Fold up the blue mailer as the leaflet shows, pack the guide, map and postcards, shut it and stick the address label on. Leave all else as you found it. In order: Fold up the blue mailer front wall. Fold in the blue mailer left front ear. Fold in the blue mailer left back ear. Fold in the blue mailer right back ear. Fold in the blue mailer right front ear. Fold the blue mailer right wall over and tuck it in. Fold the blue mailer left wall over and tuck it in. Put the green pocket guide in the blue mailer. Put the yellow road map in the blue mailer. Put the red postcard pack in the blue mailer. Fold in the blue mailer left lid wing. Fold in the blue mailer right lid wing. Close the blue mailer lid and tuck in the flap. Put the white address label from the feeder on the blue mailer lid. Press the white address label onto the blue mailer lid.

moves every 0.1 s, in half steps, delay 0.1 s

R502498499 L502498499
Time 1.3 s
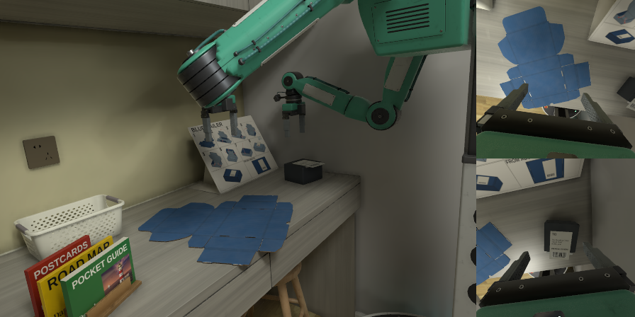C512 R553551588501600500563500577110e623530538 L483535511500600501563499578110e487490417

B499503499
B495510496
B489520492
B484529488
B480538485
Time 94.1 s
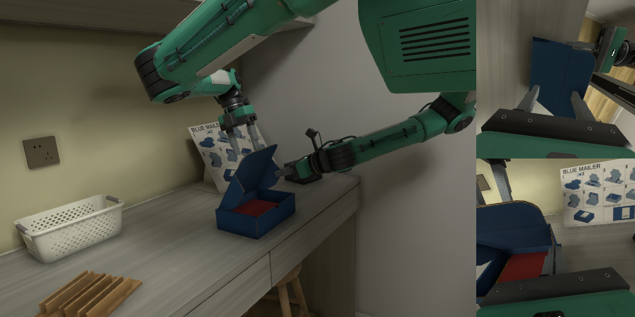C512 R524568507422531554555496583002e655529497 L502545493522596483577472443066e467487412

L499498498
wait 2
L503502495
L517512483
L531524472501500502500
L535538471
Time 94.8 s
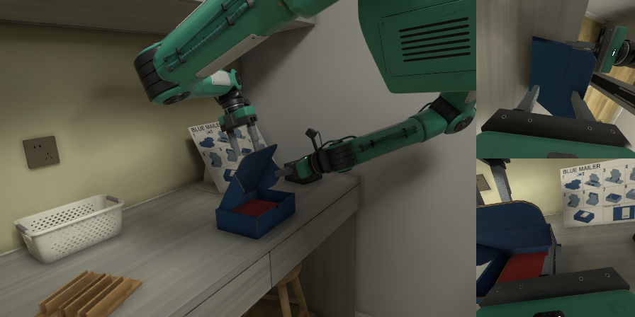C512 R524568507422531554555496583002e655529497 L504546492522596483577472443066e467488412

L531548474
R498498501 L517556483
L508558491
L501540494
R497496503499502498512
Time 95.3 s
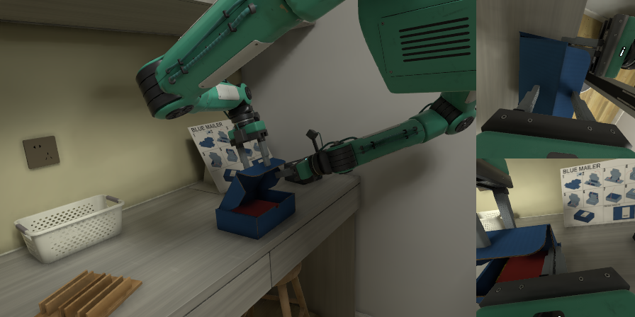C512 R525569507422531554555496583002e656529497 L509558488522596483577472443066e468495409

L499506496
hold
R502498499502500499500
R506496495
R535484476499500498500
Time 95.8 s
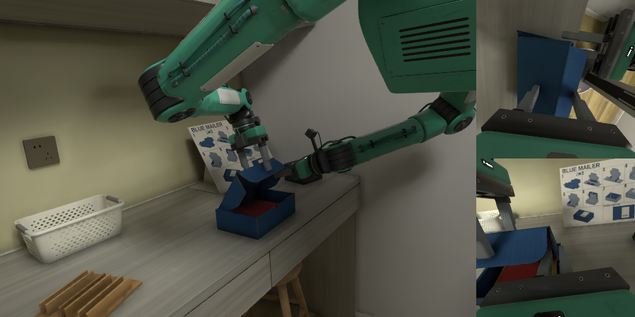C512 R524569507422532554556496583014e655529497 L510560488522596483577472443067e469496409

R560474463493500495500
R551478489480498483500e532454536
R523490525466496469497e498428569
R506496545460494461500
R502500546457494458500 L496504498
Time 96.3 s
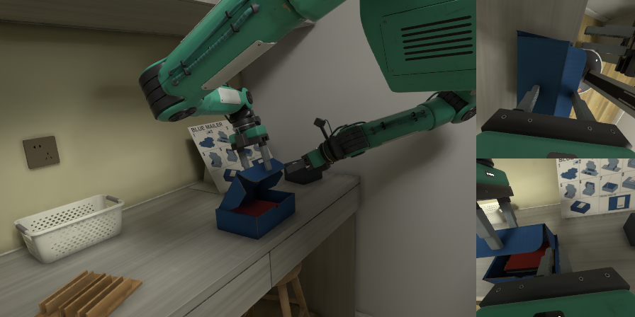C512 R534565506427548547554500584011e662520504 L510560488522596483577472443067e469496409

R503496544455494459500
R503494544455494462500
R487500544453494466500
R468512545450494471496
R442522543451494481500
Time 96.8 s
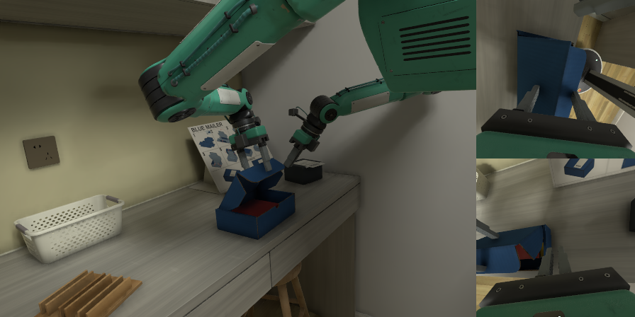C512 R534565519449585515552516584011e652499521 L510560488522596483577472443066e469496409

R427528540452496493495
R419532537453496497500
R418534529455496499500
R425544497457494499500
R434554464459490501500
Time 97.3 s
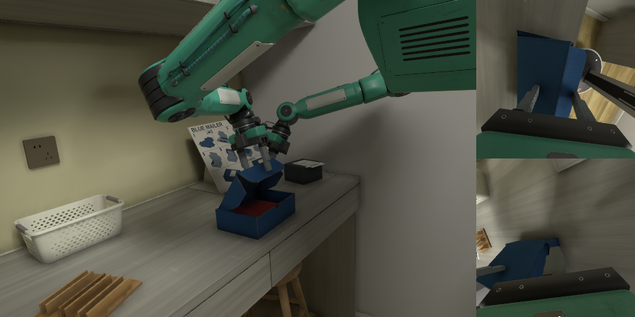C512 R515573530457586473551547572000e625501520 L510560488522596483577472442067e469496409

R444556440464488501500
R456554432470490502500
R475544442483494501500
R489530459
R499516480
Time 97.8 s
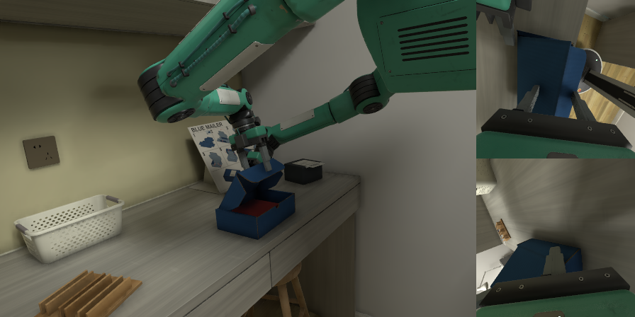C512 R501587517460573445544568558000e597510504 L510560488522596483577472442067e469496409

hold
hold
hold
L502512496507500512497
L505522491516500523496
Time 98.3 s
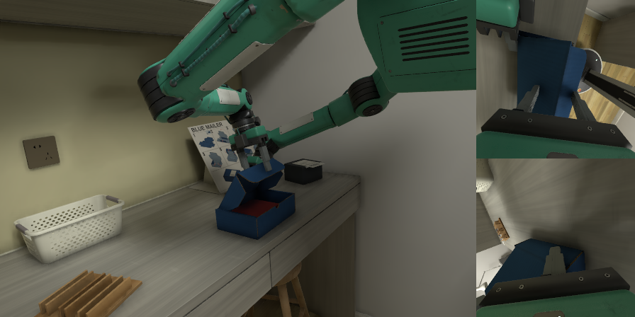C512 R500589515460573445544568558000e597512503 L509560488521596484577473442067e469496409

L509528489523500530500
R503498497 L508532491524500532496e493502488
L508534491524500532500e498502494
L505532493524500532495
L502528496520500527500
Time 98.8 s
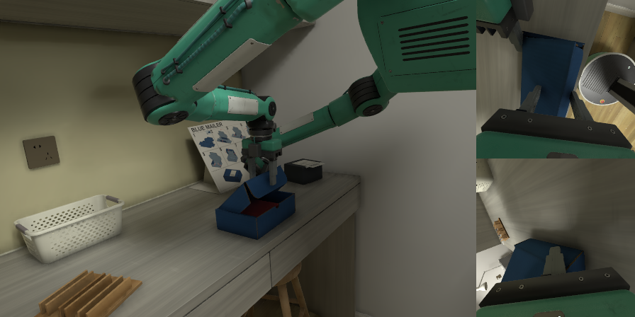C512 R500590515460573445544568558000e597512503 L512568486495600504580507441056e467497405

L500524497516500523497
L499518498513500518500
L500516497509500514500
L500516497507500512497
L500516497505500509500
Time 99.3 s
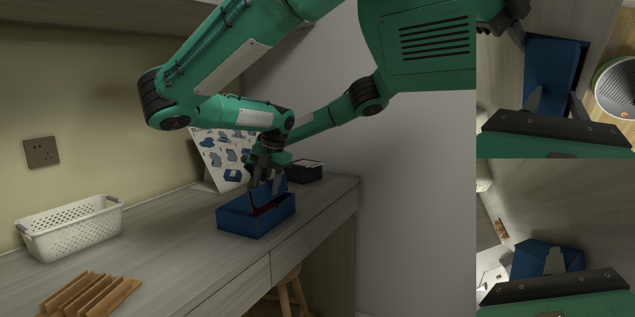C512 R500590515460573445544568558000e597512503 L513573485478596516577527443052e468499405

L502516496
L502516496499500498500
L502516496495500494500
L503514495495500494521
L509518489502500506500
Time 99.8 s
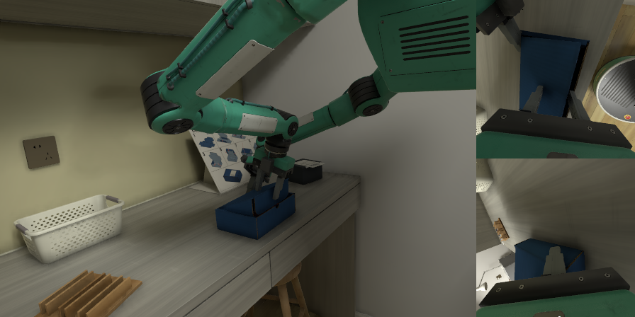C512 R500590515460573445544568558000e597512503 L514576484477596517577528443052e469501405

L517522483511500517528
L520520483512500514500
L517522486
L509526492
L503524495
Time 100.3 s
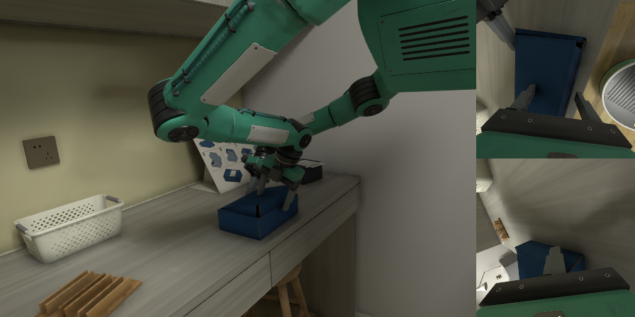C512 R500590515460573445544568558000e597512503 L518581481470592523574538445082e472505405

L502522496e507504505
L502520496
L500516497
L500512497
hold
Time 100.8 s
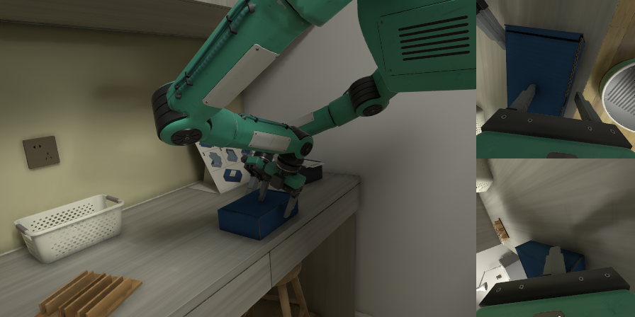C512 R500590515460573445544568558000e597512503 L518587481470592523574538445081e473507405

hold
R500464518 L498476494
R500428537 L494450487
R509406536e524458545 L484440474
R523406525498502501510 L476442462
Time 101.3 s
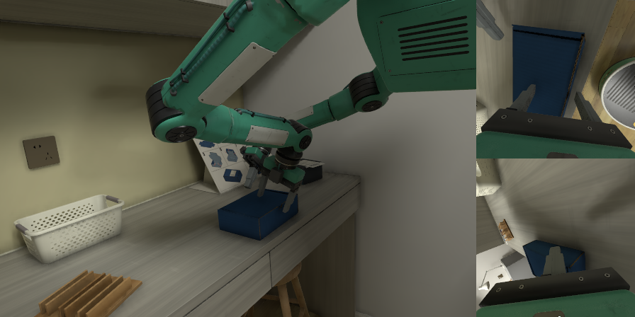C512 R500580520460573445545568558000e598509506 L517580479470593522574537444081e471505404

R556426521489524509507 L474442456
R588454518479546518508 L475448458500496500494
R602470522474556525500 L478468480502478496500e482486481
R594472528473558527505 L478486502502460490494
R581480534476558528500 L477498514501450486500
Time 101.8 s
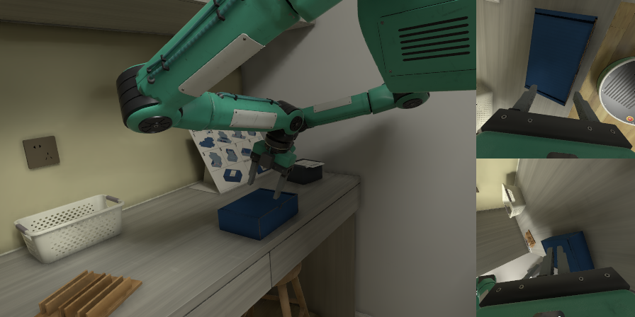C512 R519564527434559454549581532013e634510515 L510568471470593520581536454069e462499396

R569486539479558528503e623530460 L476500515501448486493
R566490544479560528500e605530451 L475498513503450487500
R565496550482562525504e589534441 L478496511505450488494
R572504555487564522500e581534438 L479496512505450488500
R576508557488566517504 L479498512503450487493
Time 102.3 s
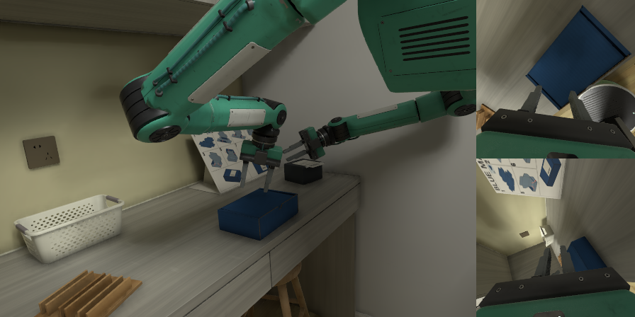C512 R538561539406533491534594492020e667517504 L504568475476597509597525498056e464503395

R583514559492568506500 L480498514504450486500
R590518558496568498503 L479496515504450486494
R597518554504566492500e554456502 L479496515504450486500e507508502
R603520549508566485503 L480498514503450487493
R609520547513566481500 L479496515504450489500
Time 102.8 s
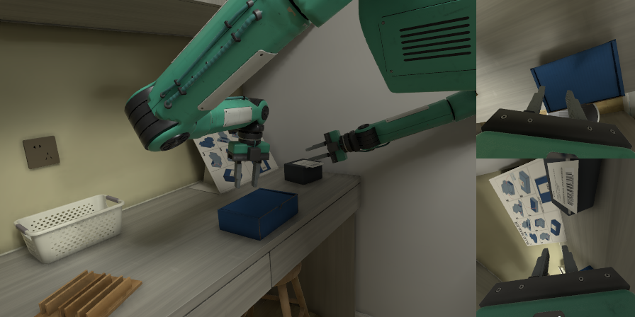C512 R562565555418532547521594473030e686515496 L499567480486599503589511544036e466507394

R604520541513560481500 L479498515505450488494
R566512520510536487500 L480496514504450486500
R522504505 L482496513503454487500
L488496507502472493500
hold
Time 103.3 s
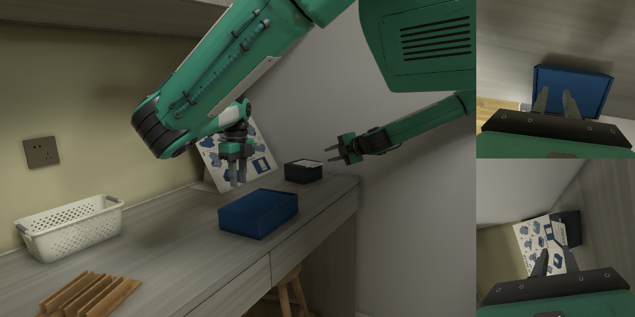C512 R579569562442535574521594473030e691509497 L493567484497600501561501579030e469510394

hold
L500498497
hold
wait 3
R497496497
R496496498
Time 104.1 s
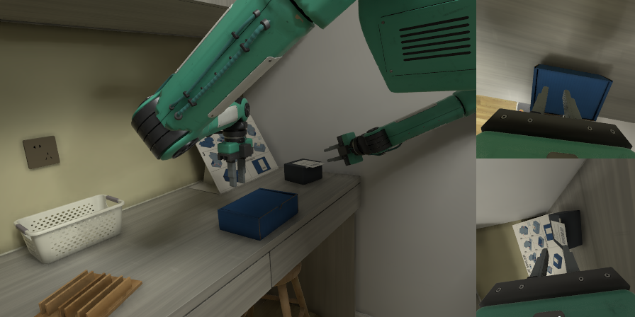C512 R579569562442535574521594473030e691509497 L493567485497600501561501580030e469511394

hold
hold
hold
R495516512511500509500
R488536526523500518497
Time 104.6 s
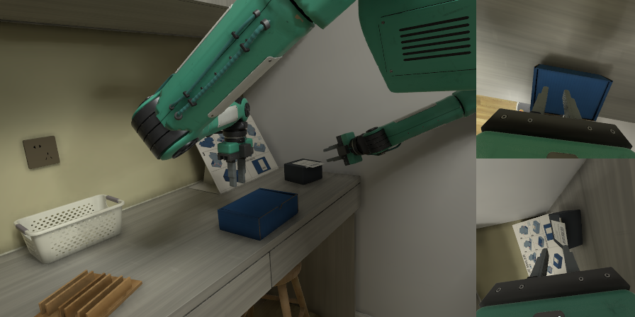C512 R578569562442533574520594474030e691509497 L493567485497600501561501580030e469511394

R486548527524498519500
R485544526523498518500
R482532525516500513500
R478516524509500508497
R478502526507500505500
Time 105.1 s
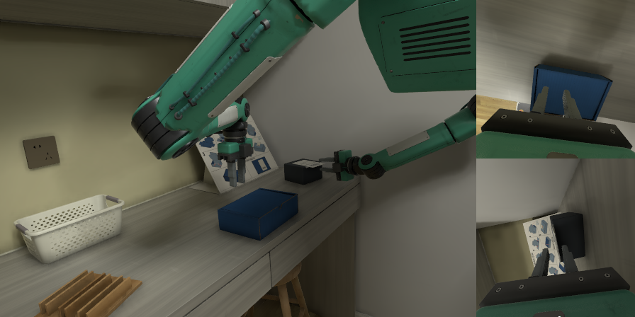C512 R574580571438510578506599492024e679526488 L493567485497600502561501580030e469511394

R480500522
R487498513
hold
hold
R500496497500500500476
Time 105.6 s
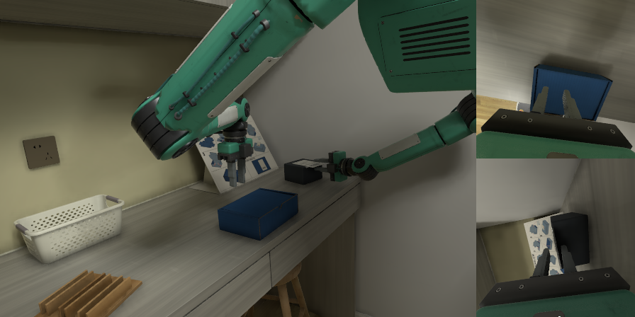C512 R571580575438508578505600494024e673528490 L493567485497600501561501580030e469511394

hold
hold
hold
hold
hold
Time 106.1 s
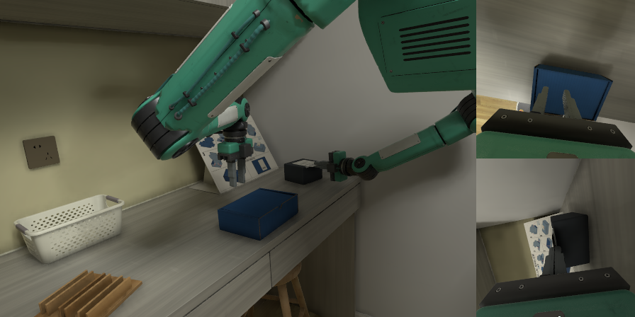C512 R571580575438508578505600494000e673528490 L493567485497600501561501580030e469511394

R497482500497500497500
R494466505495500497500
R492458509493500495500e509486514
R491460511492500494500
R489458509492498494500
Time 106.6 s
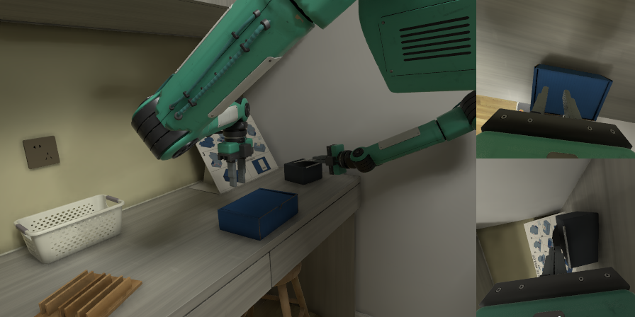C512 R570574577438513578508599490000e675526490 L493567485497600501561501580030e469511394

R489460509492498494500
R491460511494500492500
R489460509494500492500
R492460506493500495500
R494460505495500497500
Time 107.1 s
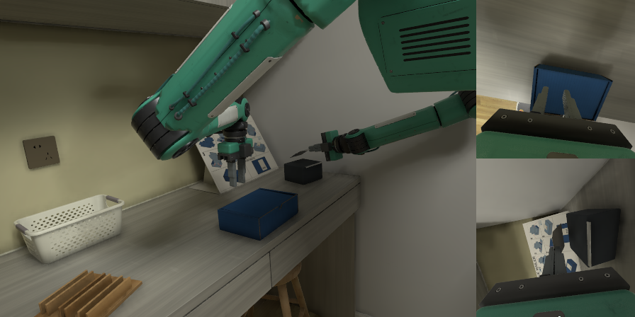C512 R567565579439522576514598483000e678519497 L493567485497600501561501580030e469511394

R497458500
R498460491
R481476461508498506500
R460492430514498514500
R451502410516498516500
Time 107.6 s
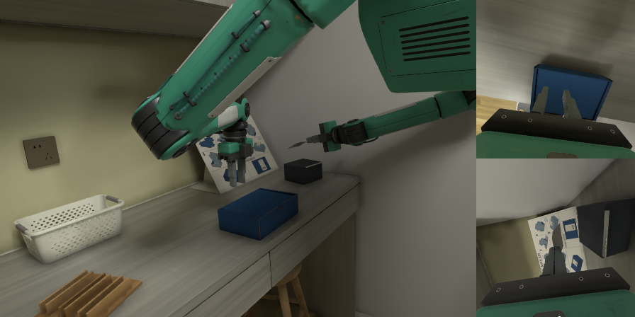C512 R563556575438520576512598484000e680514501 L493567485497600501561501580030e469511394

R450500409516498513500
R454500411515498508500
R457504411514498504500e474538469
R460506408510496499500
R460504408506496495500
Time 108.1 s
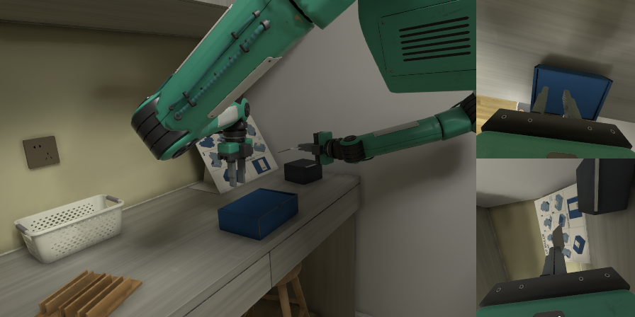C512 R551557551435505576504600498000e674528489 L493567485497600501561501580030e469511394

R460506406504496492500
R462508407501496492500
R464510407499496493500
R464512407498494491500
R463514406495492491500e475520479
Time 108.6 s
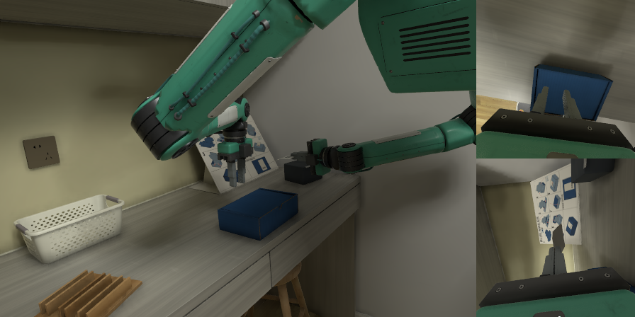C512 R540560526433508574511599499000e669536481 L493567485497600502561501580030e469511394

R462512407493490495500e473518481
R460514408492488499500e475520476
R460518408491486502500e474522472
R458520410491486505500e473522471
R455524412491486508500e467522467
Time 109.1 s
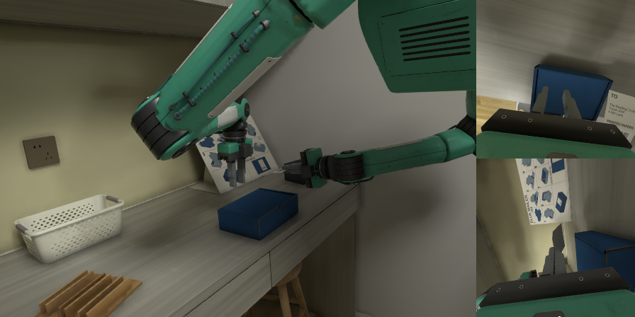C512 R529564501426515565514599494000e662542474 L493567485497600502561500580030e469511394

R449532420e454526463
R448534434498496501500
R465522461
hold
hold
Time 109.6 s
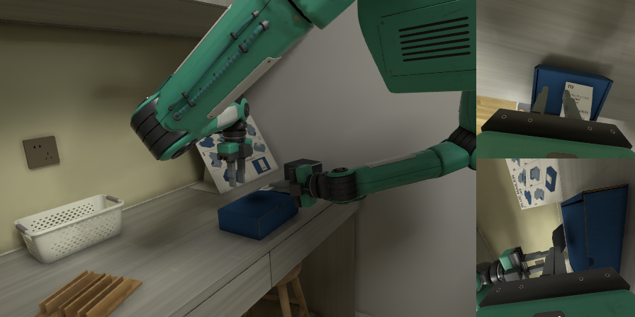C512 R518572485422515561512599491000e652548465 L493567484497600502561500580030e469511394

R504498499
hold
hold
hold
hold
